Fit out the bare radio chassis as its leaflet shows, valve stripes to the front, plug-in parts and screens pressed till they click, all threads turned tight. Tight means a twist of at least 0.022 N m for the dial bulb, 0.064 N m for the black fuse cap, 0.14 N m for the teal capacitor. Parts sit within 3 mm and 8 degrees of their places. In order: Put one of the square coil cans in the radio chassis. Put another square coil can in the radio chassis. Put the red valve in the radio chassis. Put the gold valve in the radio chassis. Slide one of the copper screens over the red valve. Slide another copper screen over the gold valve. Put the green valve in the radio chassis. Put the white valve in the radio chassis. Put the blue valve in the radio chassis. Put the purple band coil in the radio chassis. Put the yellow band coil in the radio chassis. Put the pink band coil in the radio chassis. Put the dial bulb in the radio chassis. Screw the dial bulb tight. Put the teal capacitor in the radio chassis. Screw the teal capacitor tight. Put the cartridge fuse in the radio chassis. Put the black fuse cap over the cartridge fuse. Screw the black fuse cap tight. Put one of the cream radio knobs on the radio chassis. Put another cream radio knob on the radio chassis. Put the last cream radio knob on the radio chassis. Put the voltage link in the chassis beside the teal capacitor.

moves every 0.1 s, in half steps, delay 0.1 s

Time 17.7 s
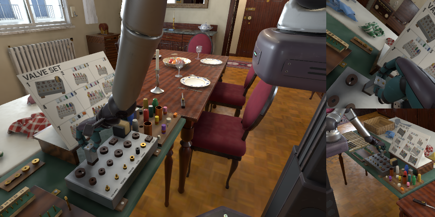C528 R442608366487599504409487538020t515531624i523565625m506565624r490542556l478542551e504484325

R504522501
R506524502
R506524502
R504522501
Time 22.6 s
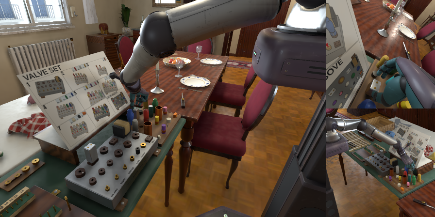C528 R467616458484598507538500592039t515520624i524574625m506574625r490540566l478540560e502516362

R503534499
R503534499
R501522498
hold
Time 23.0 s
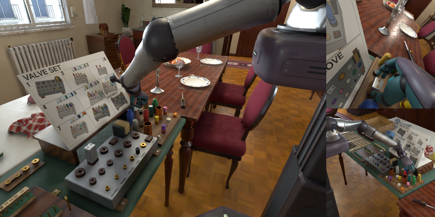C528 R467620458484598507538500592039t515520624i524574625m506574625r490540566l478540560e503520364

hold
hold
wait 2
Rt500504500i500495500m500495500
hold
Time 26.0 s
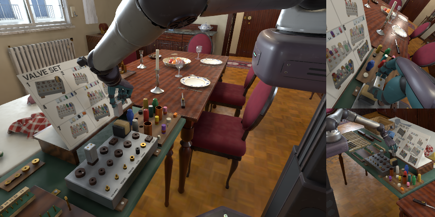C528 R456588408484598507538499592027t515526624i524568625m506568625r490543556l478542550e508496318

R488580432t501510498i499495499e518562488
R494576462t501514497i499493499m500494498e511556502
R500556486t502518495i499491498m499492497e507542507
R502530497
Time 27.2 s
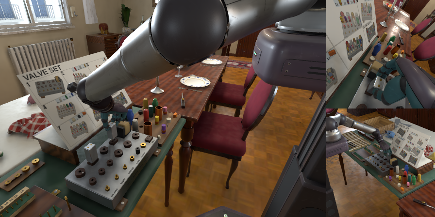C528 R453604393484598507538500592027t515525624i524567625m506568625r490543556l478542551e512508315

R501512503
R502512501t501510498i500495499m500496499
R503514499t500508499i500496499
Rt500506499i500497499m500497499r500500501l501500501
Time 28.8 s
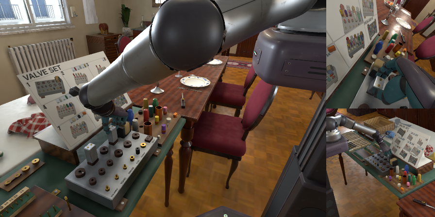C528 R453608394483598506538501592026t516526624i525567625m506567625r490543558l478542552e512510316

R503524499
R503524499
R501524498
R503518499
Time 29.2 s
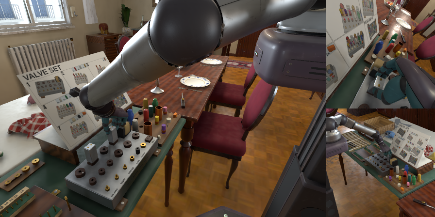C528 R453608394482598507538500592025t516526624i525567625m506567625r490543556l478542551e511509317

R503508499
R503502499
R502496501
R503494502
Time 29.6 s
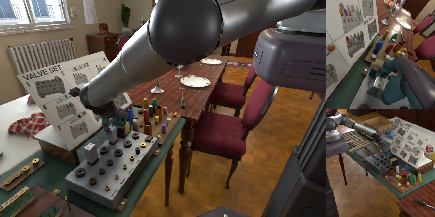C528 R453608394483598507538501592025t516526624i525567625m506567625r490543556l478542551e511508317

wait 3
R502496501t503532488i497484495m500484493
Rt501511497i499494498m500494498
Rt500499500i500501500m500501500
Rt500497500i501503500m499503500
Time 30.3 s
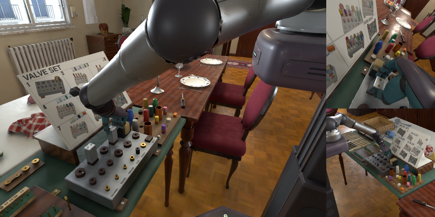C528 R453608394483598506538501592027t515526624i524567625m506567626r490543556l478542551e511508317

Rt500496500i500505500m500505500
Rt500494500i500507500m500506500r500498503l501498502
Rt500497500i499503500m500503500r500499503l500499503
Rr500498506l501498505
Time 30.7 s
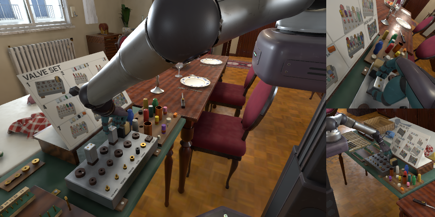C528 R453608394483598506538501592037t515521624i525573626m506573626r490543557l478541552e511507317

R503496502t500501500r500499504l500500504
R503478502l500500502
R506460509500496500500r500500502l500500502
R516454530499482497500r500500502
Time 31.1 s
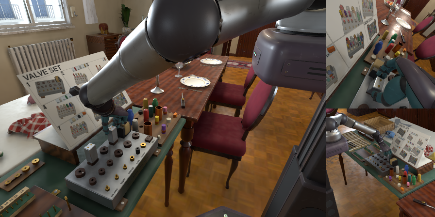C528 R453607394483598506538501592039t515520624i524573626m506574626r490541562l478540557e511507317

R530462556498464496500r500500502
R542484581499444494500r500500502l501500501
R548502593498430492500
R551516600501424491500
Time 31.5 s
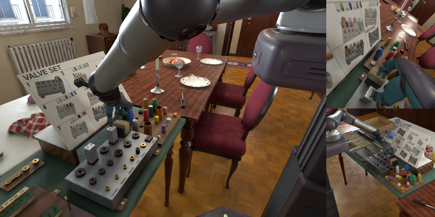C528 R456601401484599502523501597039t515520624i524573626m506574626r490541565l478540558e508498318

R551520600501420491500l500499501
R552520598503420492500
R549518596503420492500
R547516595504420493500
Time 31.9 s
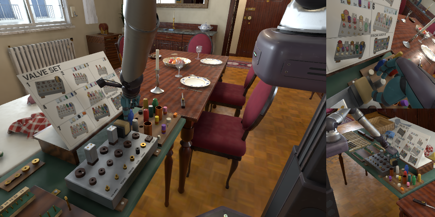C528 R464604417490599497479501598039t515520624i524573626m506574626r490541566l479539560e498483343

R545516594504418493500
R545518594505418496500e548484721
R547518595505418496500e565496703
R547520595505422496500e575510681
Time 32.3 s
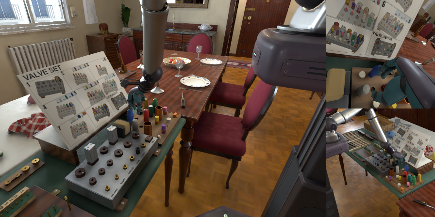C528 R472607433497600497438500578038t515520624i524573626m506574626r490541566l479539560e500475381

R548520590505426496500e581516659
R541522576504444498500
R534520557501462498500
R523516535501482498500
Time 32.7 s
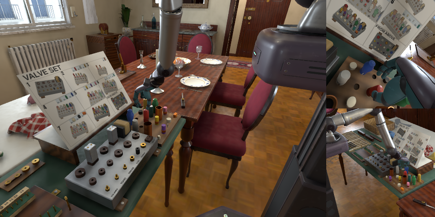C528 R479610448500600499411500546038t515520624i524573626m506574626r490541566l479539560e512476408

hold
hold
hold
hold
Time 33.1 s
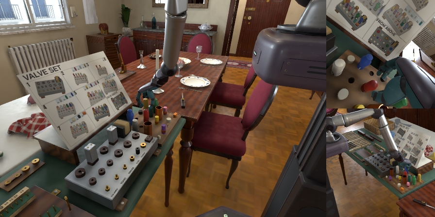C528 R481613452500600500408500539038t515520624i524573626m506574626r490541566l479539560e515479413

R501518498t500504499i500498499m500497499
R501536498t501511498i499494499m500494498r500500498l500501498
R501548498t500505499i500498500m500497499r500499500l500501500
R503546499t501510498i499495499m500495499r500500498l500501498
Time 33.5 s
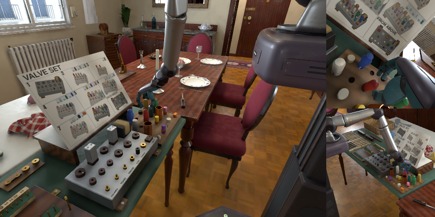C528 R481615452500600500408500539031t515525624i524571625m506571625r490541565l478539559e515481414

R503530499t499495501i500502500m501502501r500500501l501500501
R503516499i500502501
Rt499492502i501503501m500504501
Rt500497500m500501500
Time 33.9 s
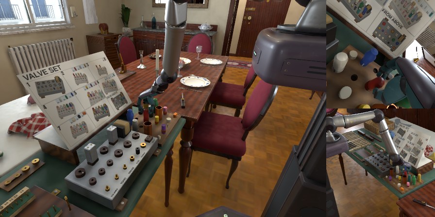C528 R481621452500600500408500539030t515525624i523570625m506570625r490540565l479539559e515487414

Rt500499500
hold
Rt500505500i500495500m500495500
hold
Rt500505500i500494500m500495500
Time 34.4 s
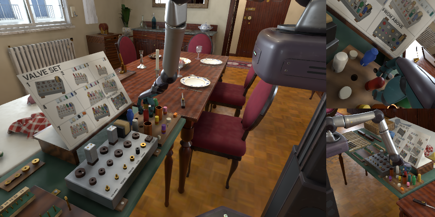C528 R481621452500600500408500539029t515524624i524569626m506569625r490540566l479539560e515487414

Rt500501500i500499500m500499500
Rt501505499i499497499m500498499
Rt501513497i499493498m500494498r500500497l500500498
Rt502520494i498489497m499491497
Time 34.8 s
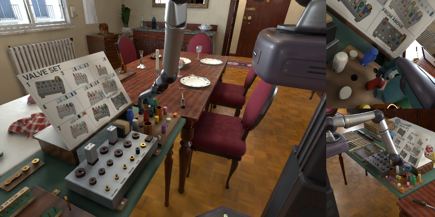C528 R481621452500600500408500539023t515527624i524566625m506566625r490540566l479539559e515487414

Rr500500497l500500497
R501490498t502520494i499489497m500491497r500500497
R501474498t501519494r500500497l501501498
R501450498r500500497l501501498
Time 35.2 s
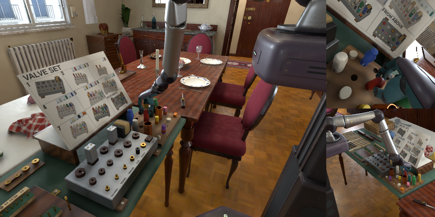C528 R481621452500600500408500539021t515529624i524565625m506564625r490540561l479540556e515487414

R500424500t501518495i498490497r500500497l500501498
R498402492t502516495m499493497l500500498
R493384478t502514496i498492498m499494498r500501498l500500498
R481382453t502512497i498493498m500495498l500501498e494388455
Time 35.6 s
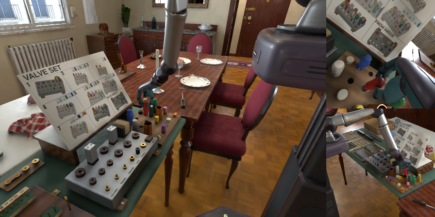C528 R481608452500600500408500539021t514529624i524565625m506564625r490540558l479540553e515477413

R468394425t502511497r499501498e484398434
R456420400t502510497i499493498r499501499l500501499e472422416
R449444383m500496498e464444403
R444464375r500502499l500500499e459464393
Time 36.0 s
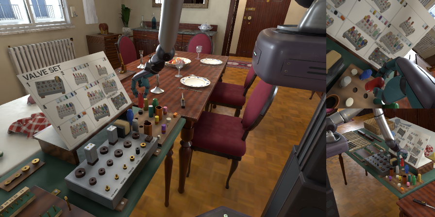C528 R475592440500600500408500539021t515528624i524565625m506564625r490542557l478542552e513460404

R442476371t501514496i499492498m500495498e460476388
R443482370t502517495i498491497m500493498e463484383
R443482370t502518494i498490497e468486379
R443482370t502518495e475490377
